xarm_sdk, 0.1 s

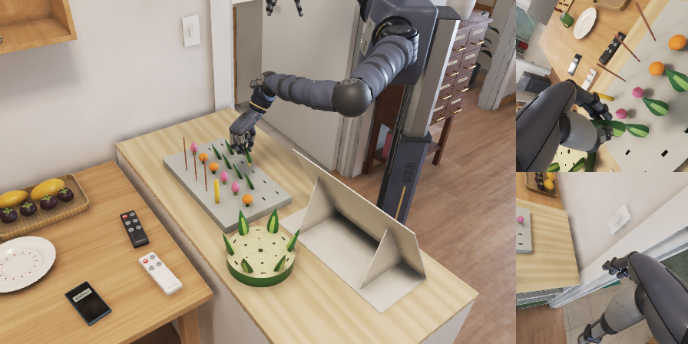R 402 -181 455, 0 0 -100, 100 0 0, 96, tips 15 -12 123, 21 106 124, 4 106 125, -13 107 122, -28 104 102. L 507 341 186, -17 11 -98, -91 -40 12, 6, tips 16 -36 124, 24 -57 125, 6 -57 125, -10 -41 61, -22 -40 55. Base. Camera 412 1485 959, 4 -80 -60, -100 -6 2
right.set_servo_cartesian([402.1, -180.7, 455.2, -180.0, 0.0, 90.0])
right.set_gripper_position(850)
right.move_thumb(14.9, -12.0, 123.1)
right.move_index(21.1, 105.7, 124.2)
right.move_middle(4.0, 106.2, 125.3)
right.move_ring(-12.5, 106.7, 121.6)
right.move_little(-28.2, 104.4, 102.2)
left.set_servo_cartesian([507.4, 341.5, 186.0, 173.2, 9.6, -67.5])
left.set_gripper_position(54)
left.move_thumb(15.7, -36.1, 123.9)
left.move_index(23.8, -56.9, 125.2)
left.move_middle(6.5, -57.4, 124.8)
left.move_ring(-9.8, -41.1, 61.0)
left.move_little(-21.6, -40.2, 55.1)
base.move(0.0, 0.0, 0.0)

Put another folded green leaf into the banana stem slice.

right.set_servo_cartesian([402.1, -180.6, 455.3, -180.0, 0.0, 90.0])
left.set_servo_cartesian([513.1, 408.5, 195.8, 173.1, 9.2, -81.5])
left.set_gripper_position(18)
left.move_thumb(15.6, -38.7, 123.1)
left.move_index(23.4, -55.5, 124.3)
left.move_middle(6.3, -56.7, 124.7)
left.move_ring(-9.9, -41.2, 61.1)
left.move_little(-21.3, -40.1, 55.1)
